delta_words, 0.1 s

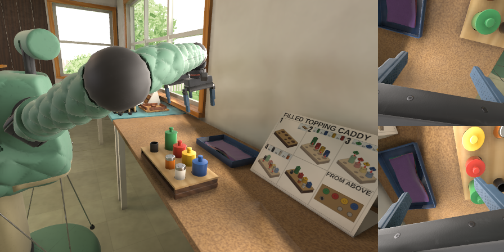R 58 178 893, 16 98 8, -87 18 -46, 110. L -36 177 1069, 15 98 8, -87 18 -46, 110. Base. Camera 1235, 1 29 96, 100 -5 0

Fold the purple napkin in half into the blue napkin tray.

done
